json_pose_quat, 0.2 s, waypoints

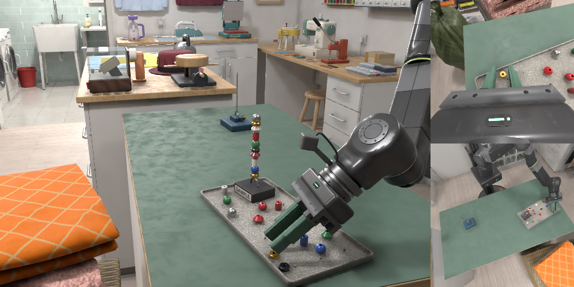R 786 268 40, 68 -24 -69, -33 -94 0, 26. Base. Camera 1128 736 407, -42 -84 -34, -89 45 0
{"arm": {"position": [0.786, 0.268, 0.040], "rotation": [0.066, 0.907, -0.152, 0.387], "gripper": 0.026}, "base": [0.000, 0.000, 0.000]}

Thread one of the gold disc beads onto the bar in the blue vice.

{"arm": {"position": [0.786, 0.268, 0.031]}}
